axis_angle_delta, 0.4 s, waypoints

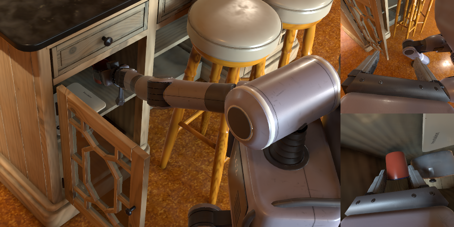R 500 -743 73, 42 -75 -51, 87 49 0, 60. L 289 70 219, -10 -84 -53, -98 17 -9, 94. Camera 392 810 1403, -7 -71 -70, -100 1 8

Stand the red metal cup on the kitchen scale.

right position: 6.4 10.0 1.8; rotation: -0.02 0.00 1.00 15.0; gripper: 5.0
left position: 0.0 0.0 0.0
